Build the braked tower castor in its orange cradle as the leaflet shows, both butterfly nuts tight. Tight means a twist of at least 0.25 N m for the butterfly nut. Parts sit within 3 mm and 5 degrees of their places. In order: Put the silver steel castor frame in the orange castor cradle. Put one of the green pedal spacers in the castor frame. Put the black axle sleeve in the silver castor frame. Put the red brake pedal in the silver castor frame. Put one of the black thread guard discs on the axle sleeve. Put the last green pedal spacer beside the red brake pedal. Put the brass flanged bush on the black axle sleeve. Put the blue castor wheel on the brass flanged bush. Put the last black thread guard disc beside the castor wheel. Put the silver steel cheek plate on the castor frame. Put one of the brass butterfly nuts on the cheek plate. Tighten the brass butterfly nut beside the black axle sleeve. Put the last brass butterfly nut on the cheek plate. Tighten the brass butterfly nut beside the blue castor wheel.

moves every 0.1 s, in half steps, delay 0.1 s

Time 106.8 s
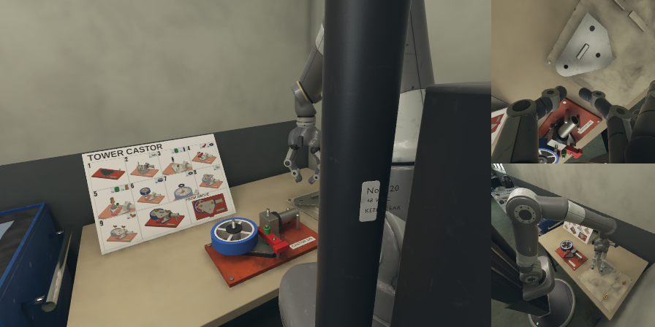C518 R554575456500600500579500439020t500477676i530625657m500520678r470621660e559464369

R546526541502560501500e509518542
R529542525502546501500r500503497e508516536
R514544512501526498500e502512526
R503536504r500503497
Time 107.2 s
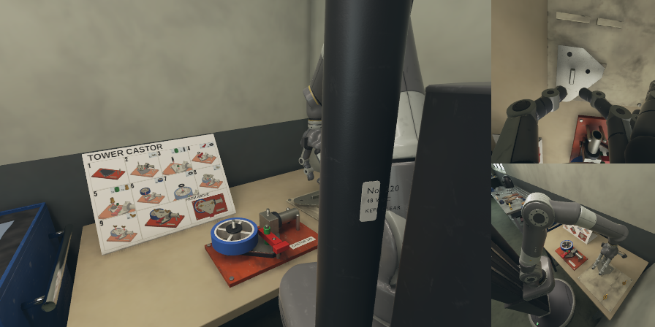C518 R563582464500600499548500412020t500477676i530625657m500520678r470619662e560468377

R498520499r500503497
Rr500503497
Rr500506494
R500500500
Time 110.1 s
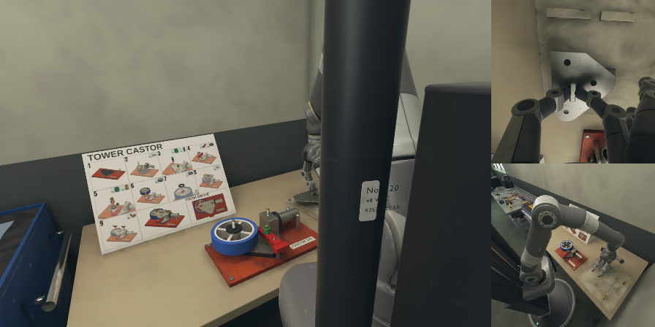C518 R562588464500600500547500412005t500484675i530611668m500513677r470610669e559468377

R444440440i500493504
R425458420i500492504r500496502
R418466412r500498501
R417472411i500494503
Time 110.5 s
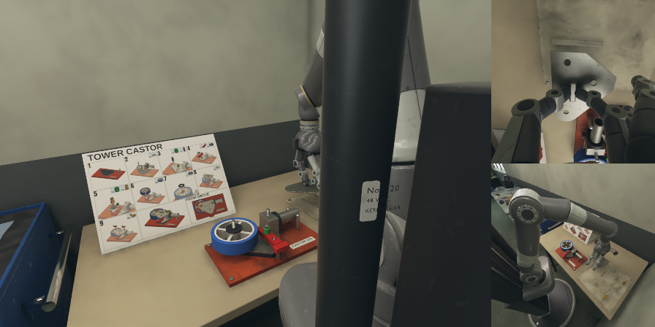C518 R549576450500600501547501412005t500484675i530602673m500513677r470603673e557461359

R417474411i500494503r500498501
R417472411
R417472411
R417472411r500498501
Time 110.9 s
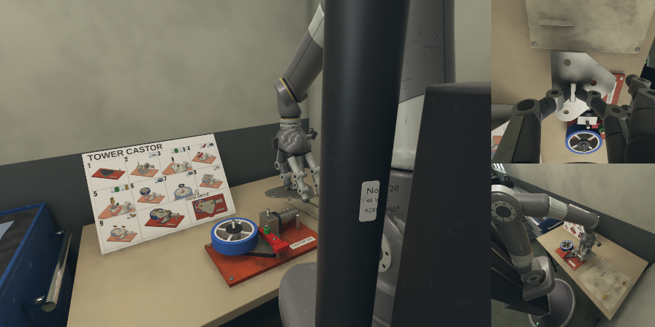C518 R531571430500600501547501412005t500484675i530595676m500513677r470601674e558458343

R417474411
R423476416
R428478424
R441494438r500498501
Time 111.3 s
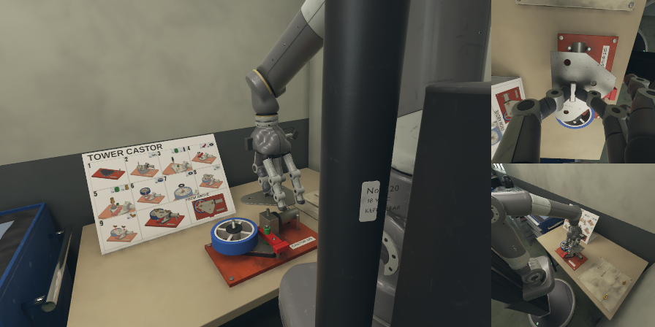C518 R513565411501600501547501412005t500484675i530595676m500513677r470600674e561457332

R458518456
R475534475
R490538490
R499528497
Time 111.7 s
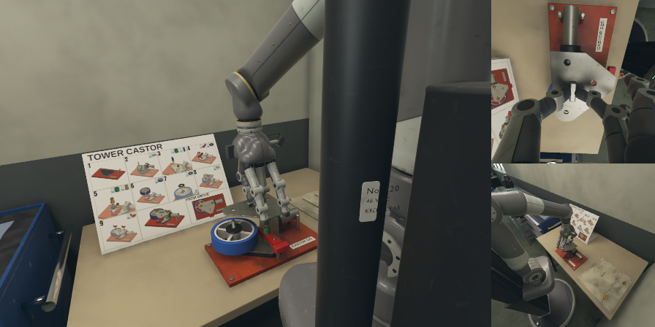C518 R505570402501600501547500412005t500484675i530595676m500513677r470599675e559457333

R500510500
hold
hold
hold
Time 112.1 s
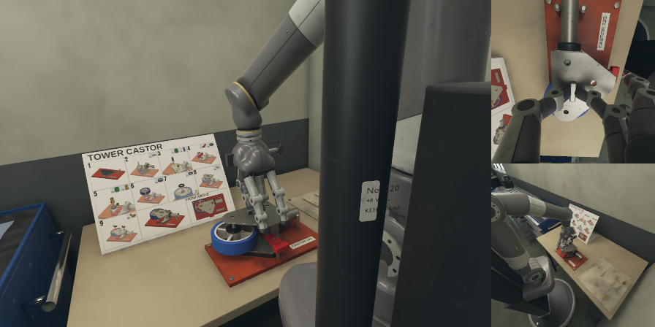C518 R505573402500600500547500412005t500484675i530595676m500513677r470599675e559457334

R502502501499498502500
R504506502497498501500
R502508501
R499508502
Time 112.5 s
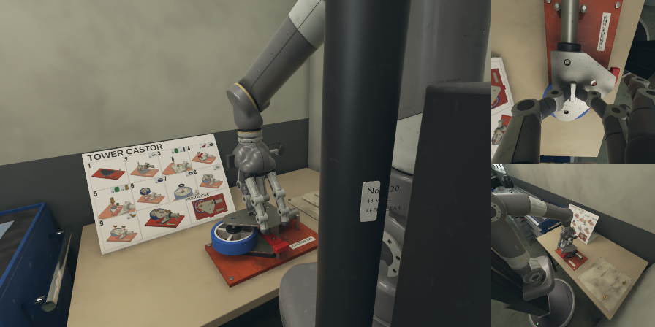C518 R505574403500600499548499412005t500484675i530595676m500513677r470599675e559457335

R500508500
R500506500
R500502500
hold
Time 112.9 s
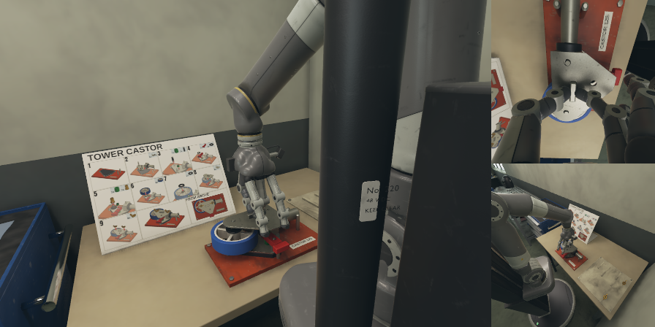C518 R505576403500600499548499412005t500484675i530595676m500513677r470599675e558457336

hold
R500504500
R500512500
R500512500
R501508498
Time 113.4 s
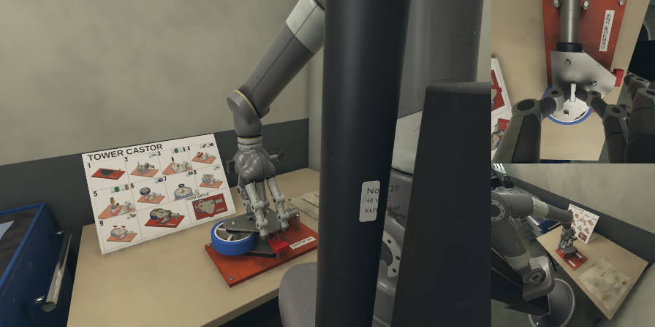C518 R505578403500600499548499412005t500484675i530595676m500513677r470599675e557457337

R503508499
R502508501
hold
hold
hold
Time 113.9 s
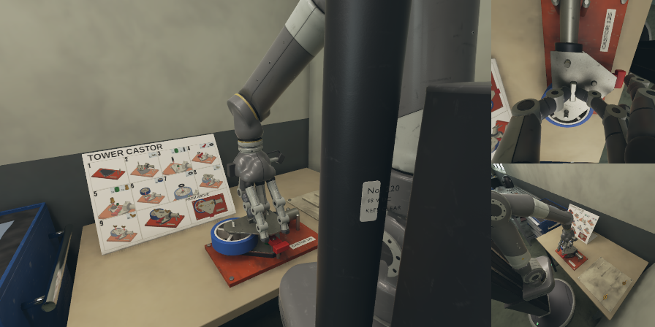C518 R505579403500600499548500412005t500484675i530595676m500513677r470599675e557457338

R500504500t500510496m500483493
Rt500499500m500499500
R500502500t500498500m500501500
R500500500t500497500m500502499
R500498500t500496500m500502499
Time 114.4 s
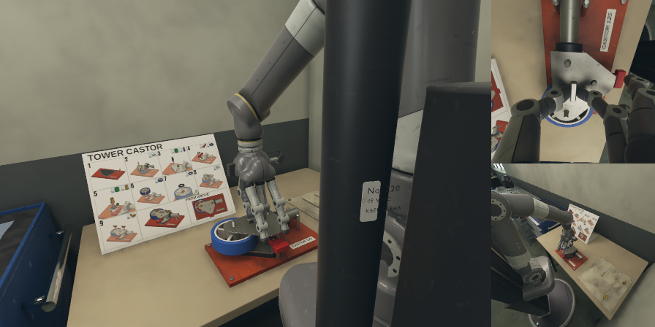C518 R505579403500600499548499412009t500483675i530595676m500516678r470599675e557457338

R502490501500498500500t500499500m500499499e497500489
R502468501500488500500t500491500i500510495m500508500r500509495
R509448505500474500500t500483501i500517491m500517501r500515491
R533458518500454500500t500478501i500517490m500523501r500520487
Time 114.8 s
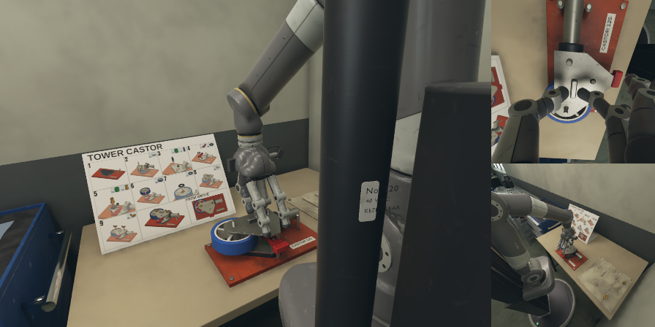C518 R506573403500600500556500417024t500476675i530603673m500523678r470606671e558457333

R559478537498440499500i500516489r500517488
R574494548498432499500t500489500i500513490
R579506548498430499500i500511491r500506495
R582512545501430498500i500507494r500505496
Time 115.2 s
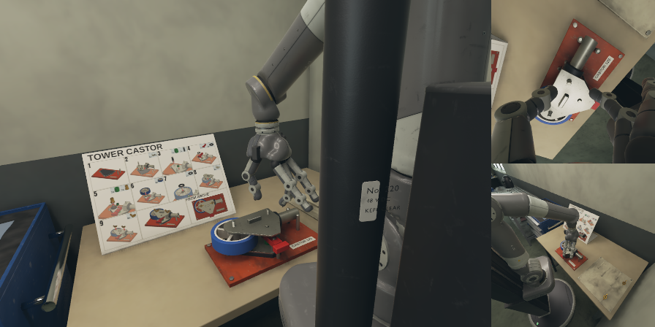C518 R521571412500600499589499455057t500459676i530620661m500540678r470621661e559457334

R586512543501430498500i500504496
R590510536501430498500
R590510531501432498500
R589512529501430498500
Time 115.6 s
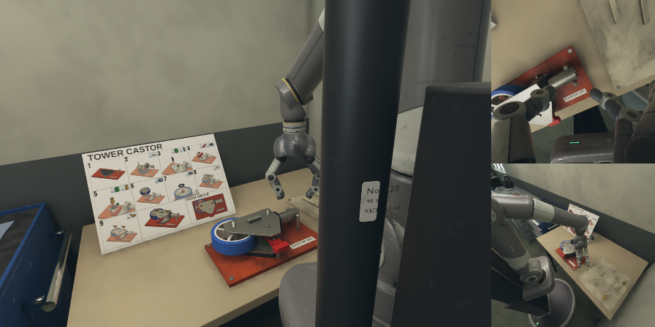C518 R541573421501600500600499507059t500458676i530624657m500540678r470623659e560457336

R590512527501430498500i500501500
R590512527501432498500
R589510524501432498500
R588510523501434498500
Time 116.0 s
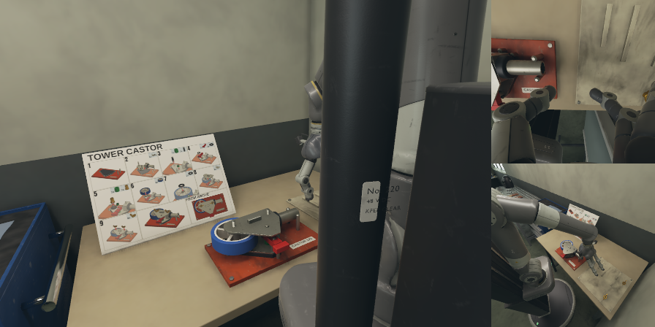C518 R561576427501600501582499557059t500458676i530625656m500540678r470623659e562457340

R588510523501434498500
R589512521501434498500
R589512521501434498500
R589510521501434498500
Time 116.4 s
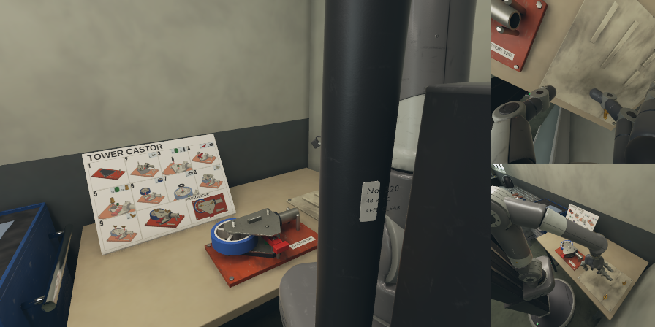C518 R580578432500600502543498590059t500458676i530625657m500540678r470623659e564458347

R587510520501434498500
R589510521503434499500
R589510521503432499500
R587510520501434498500
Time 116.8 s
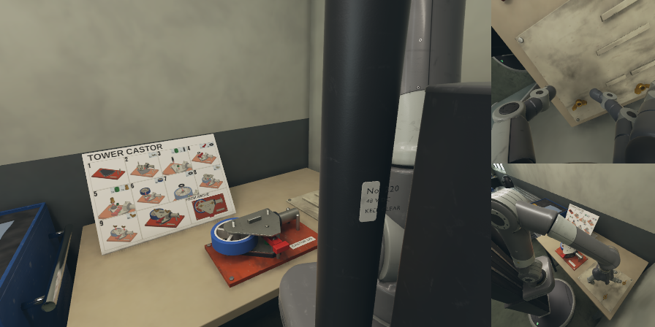C518 R600581436499600503493497600059t500458676i530625657m500540678r470623659e568460356

R580512521501438498500
R570516518501446498500
R549522511501460498500
R522530505501476498500
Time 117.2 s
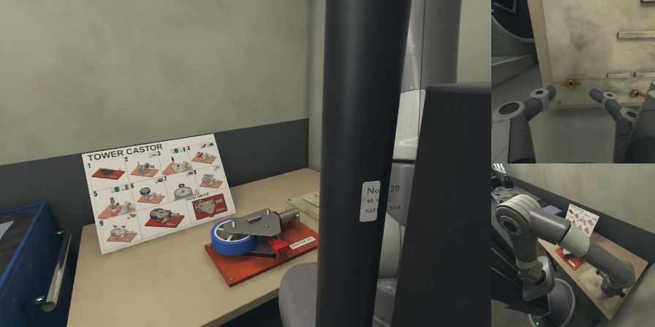C518 R615584440498600502454497589059t500458676i530625657m500540678r470623659e574463365

R505524503501488498500
hold
R501500498
hold
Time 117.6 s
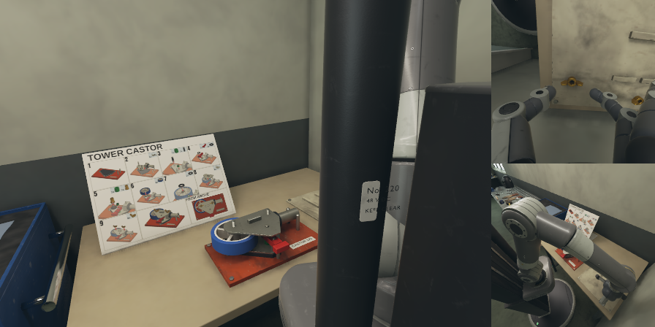C518 R616588440499600502449497586059t500458676i530625657m500540678r470623659e575464367

R500500500
R500512500
R498528499
R500536500
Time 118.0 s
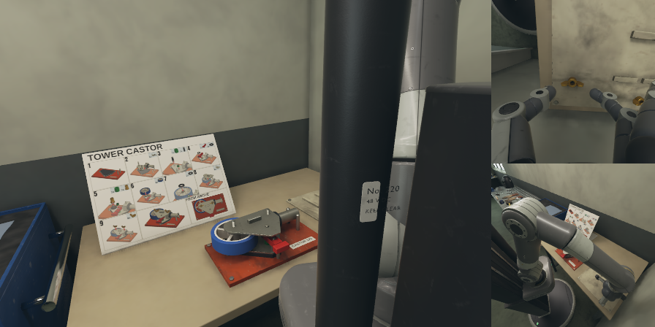C518 R616590440499600503449497586059t500458676i530625657m500540678r470623659e576465368

R500534500500498500500
R498528499
R498522499
R501514498
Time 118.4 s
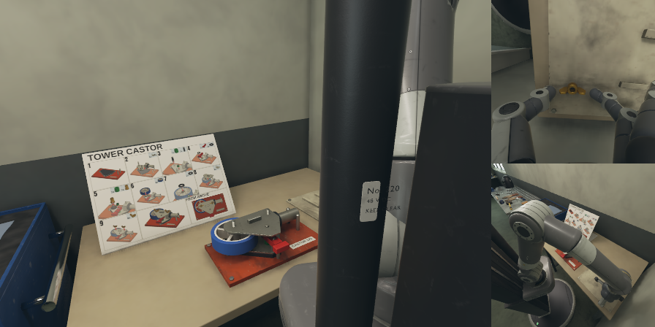C518 R615597440499600502448497586059t500458676i530625657m500540678r470623659e577466372

hold
hold
hold
Rt500501500m500499500
Rt500505500m500495500
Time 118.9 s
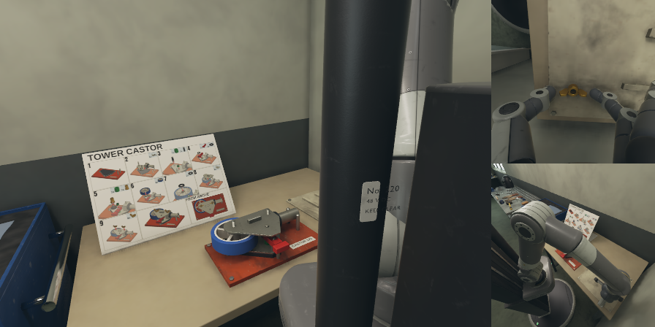C518 R616598440499600503448497586059t500458676i530625657m500540678r470623659e577467372

hold
Rt500505500m500494500
Rt500505500m500495500
Rt500503500i500499501m500495499r500501499
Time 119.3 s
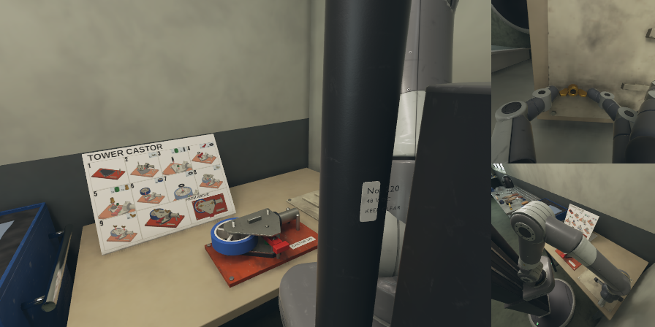C518 R616598440499600503448497586048t500463676i530625657m500534678r470623659e577467372

Rt500506499i500496503m500491498r500498501
Rt500508498i500492507m500487496r500494505
Ri500492507m500488497r500492506
R500488500t500509498i500492506m500488497r500493505
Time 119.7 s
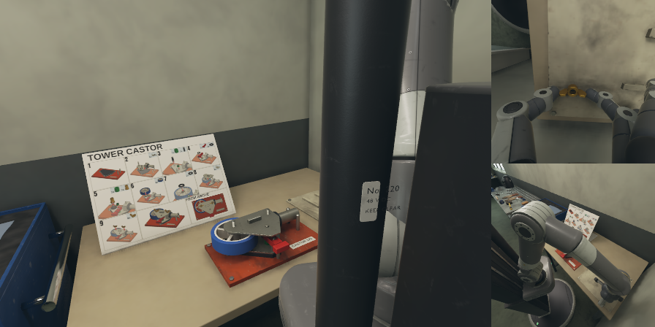C518 R616598440499600503448497586044t500464676i530619662m500532678r470615666e577467372

R500470500i500492506r500495503
R492448498i500492506r500499501
R480428496500496500500i500492505r500501499
R450432491500494500500
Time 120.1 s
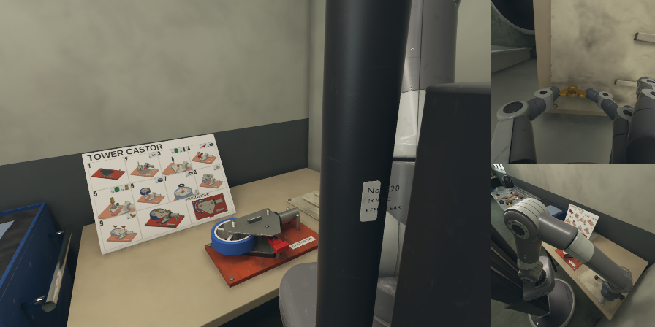C518 R614587440499600503447497585044t500465676i530609669m500532678r470606672e574463365

R412452481499492502500i500497502m500489498
R385468476499490502500t500508499i500495502
R379476475500490500500
R380480473500490500500
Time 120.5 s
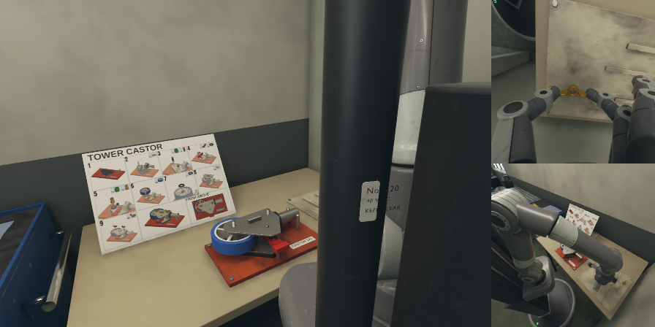C518 R591578435499600504441496581044t500465676i530602673m500532678r470603674e566459351

R380480473499490502500t500506499i500495502m500490498
R378480474499490502500t500505498i500494503m500492498
R378480474499490502500t500504499i500497501m500493499r500507495
R378480472499490502500t500503499i500503499m500494499r500509494
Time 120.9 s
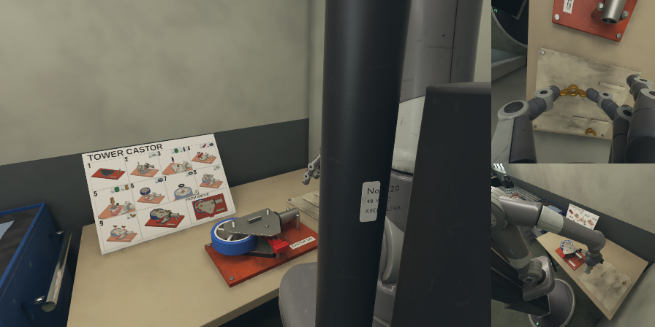C518 R564574429499600504435496576044t500465676i530597675m500533678r470603674e562457340

R380480468499490502500t500504499i500506497r500510494
R380480466499490502500m500492498
R381478464498490504500t500505499i500502499
R383480460498488504500i500499500r500501499
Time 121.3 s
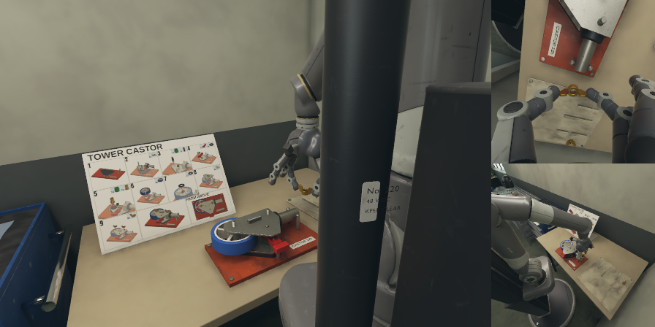C518 R537570421499600503430497571045t500464676i530602673m500533678r470611668e560457333

R384480457499490502500i500498501r500497502
R386480451499490502500m500492498r500496503
R388480445499490502500i500498501r500495503
R398480444499490502500r500498501
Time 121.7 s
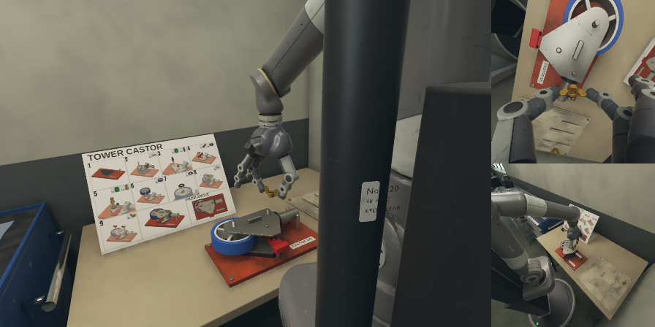C518 R512565410499600503424497565045t500464676i530600674m500532678r470608670e559457330

R408482447498490504500
R422488455498492504500i500498501r500498501
R433494463499494502500
R454506475501496503500t500506499r500496502
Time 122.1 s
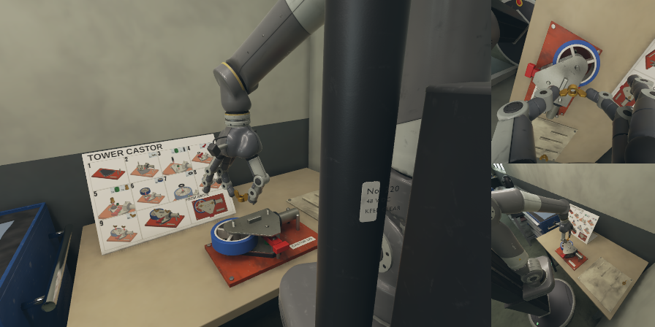C518 R494562400498600503420497561045t500464676i530598674m500532678r470606671e558457330

R477524487
R493524496499498502500r500496502
hold
Rt500505499r500496502
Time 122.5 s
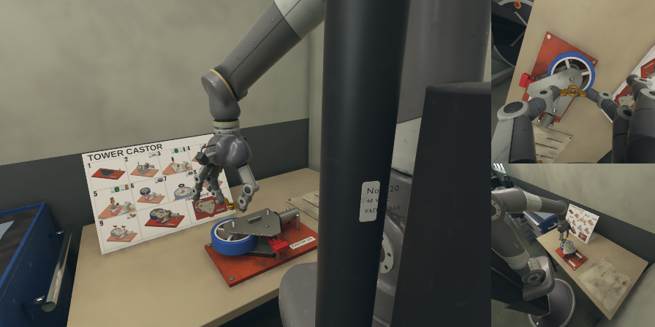C518 R491566398497600503420496559044t500465676i530598675m500533678r470602673e557457333

hold
hold
R502502501498500499500i500501500r500499500
R504506502496500498500
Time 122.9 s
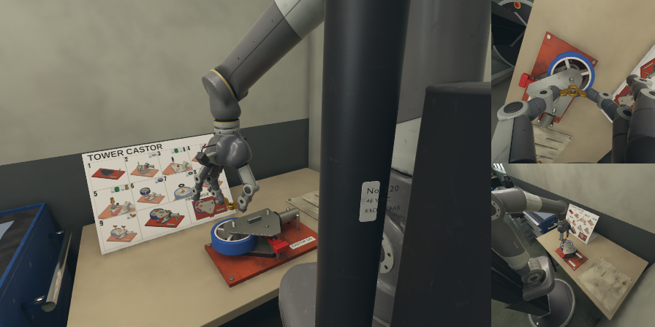C518 R491566398497600502420496559044t500465676i530598675m500532678r470599675e557457333

R504516502
R502524501
R499528497
R498530499
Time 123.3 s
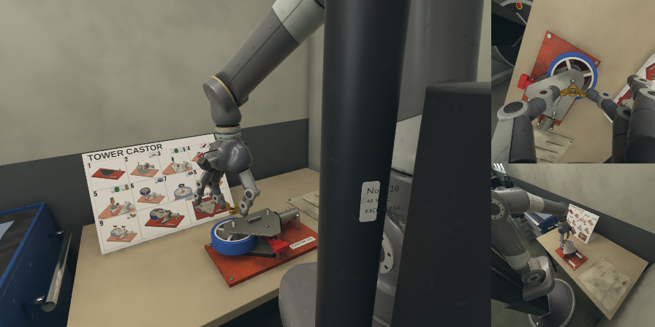C518 R492571398498600501420498560044t500465676i530599675m500532678r470598674e556457336

R500526500i500501499r500501499
R502518501
R502510501
R500508500
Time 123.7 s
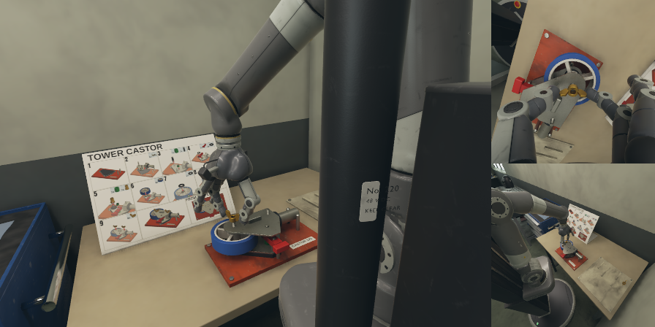C518 R492576399498600501420498559044t500465676i530600674m500532678r470599674e555458338

R500506500
hold
hold
hold
R500506500
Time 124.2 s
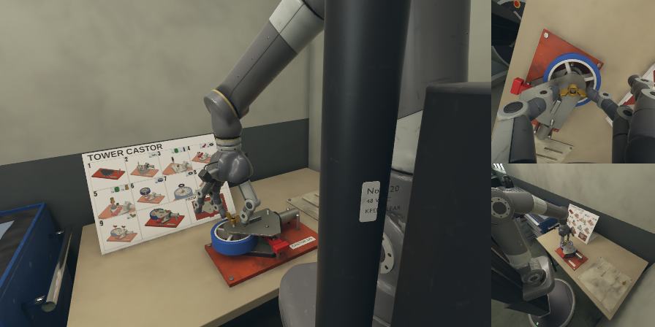C518 R492576399498600501420498559044t500465676i530600674m500532678r470599673e555458339

R501514498
hold
R500502500
hold
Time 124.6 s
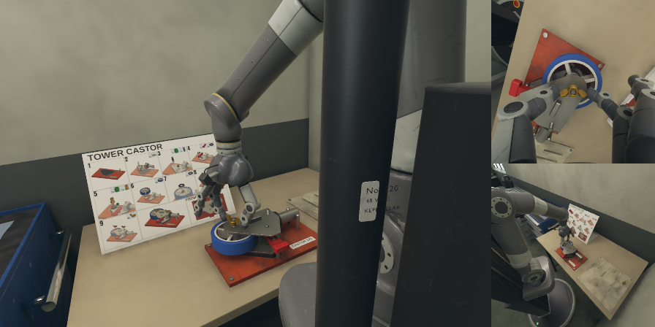C518 R492578398498600501420498559044t500465676i530600674m500533678r470599673e555458340

hold
Rt500502499m500496499
R502502501t500501500m500500501
Rt500498500m500502500
R500498500t500497500m500503500
R500494500t500495500m500504499
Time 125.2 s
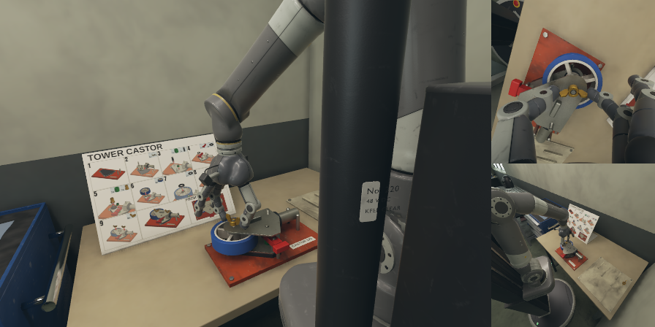C518 R492579398498600501420498559047t500464676i530600674m500534678r470599673e555458340

R505492503m500503500
R530492512499494497500i500509495r500509495
R557490517498488495500i500515491m500501500r500517490
R561490501497486496500i500516490r500518489
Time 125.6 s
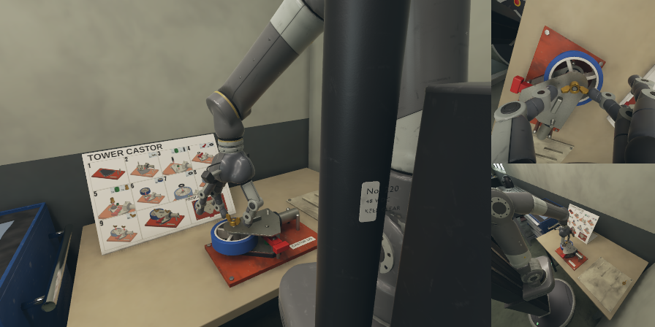C518 R496577400499600501418499557054t500460676i530604672m500538678r470603671e556457337

R553494479498486499500i500514490r500515490
R536496463501484498500i500511492r500510493
R520498459501484498500r500506495
R499500461498486499500i500504496r500503497
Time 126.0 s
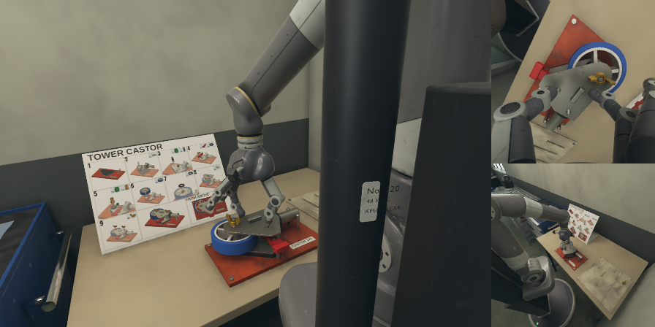C518 R506575395500600501412499547054t500460676i530622660m500538678r470623659e560458326

R481500464498486499500i500502498r500502498
R467500477498486499500r500503497
R458502493500484500500r500503497
R457502515500484500500m500503501r500505496
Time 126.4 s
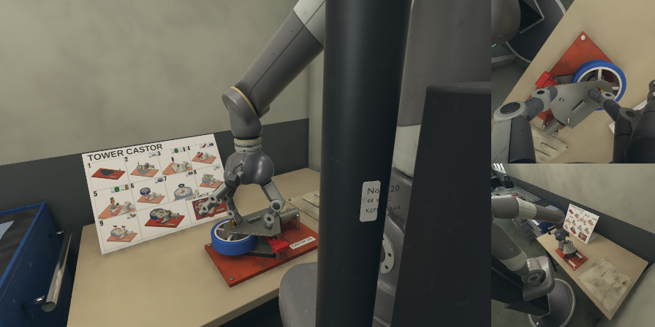C518 R502575389500600500407500537052t500460676i530625657m500535677r470621660e559457326

R464502533500486500500r500503497
R479502546500484500500m500506501r500505496
R497502551500484500500m500506501r500501499
R520500547500486500500m500505501r500501499
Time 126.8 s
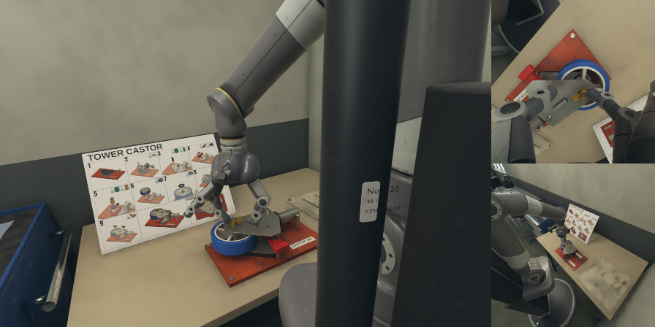C518 R495576396500600500403500525054t500460676i530625657m500537678r470624657e556457337

R536500538500486500500m500503500
R544500520502486501500
R546500500502486501500m500497499
R540500481500486500500m500494499
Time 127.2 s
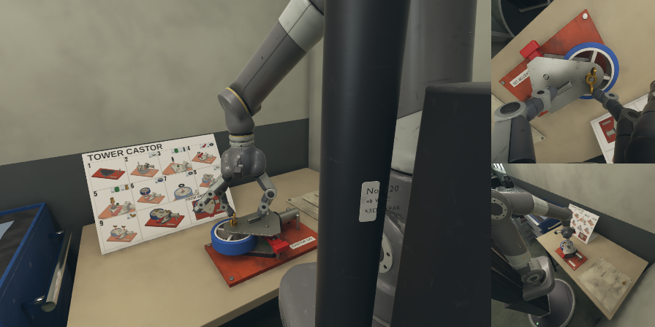C518 R503576403500600500401499513062t500460676i530625657m500545679r470624657e557457335

R529500468501486498500m500492499
R508500461501486498500m500491499
R488500459498484499500m500493499
R468500471498484499500m500496500
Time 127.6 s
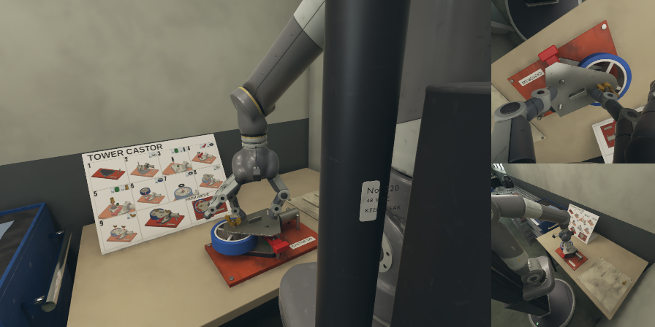C518 R507576396500600501400500503053t500460676i530625657m500537678r470624657e560457327

R458502486498486499500
R455502507500486500500m500503501
R458502527500484500500m500506501
R471502541500484500500m500507502
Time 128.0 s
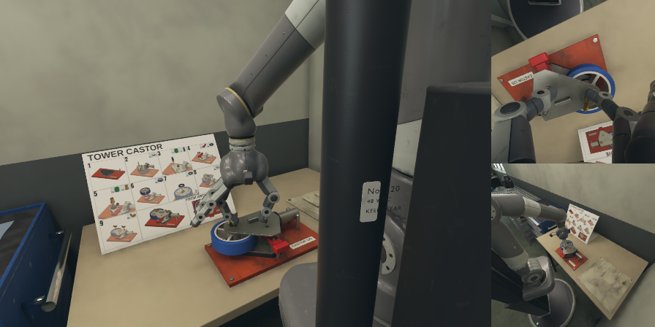C518 R499576395500600500400500491048t500460676i530625657m500531677r470625657e557457334

R486502550500486500500m500509502
R509500550500486500500m500508501
R528500545500486500500m500504500
R539500528502486501500
